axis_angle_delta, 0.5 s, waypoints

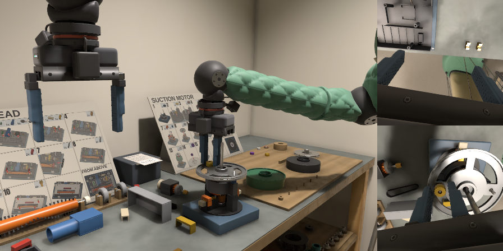R 573 33 963, 0 0 -100, -96 -28 0, 26. L 456 407 1107, 0 0 -100, 0 -100 0, 110. Base. Camera -29 580 1204, 77 -61 -18, -62 -79 1

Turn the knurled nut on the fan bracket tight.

right position: 0.0 0.1 1.3; rotation: -0.01 0.01 1.00 25.4
left position: 0.0 0.0 0.0
base: 0.0 0.0 0.0
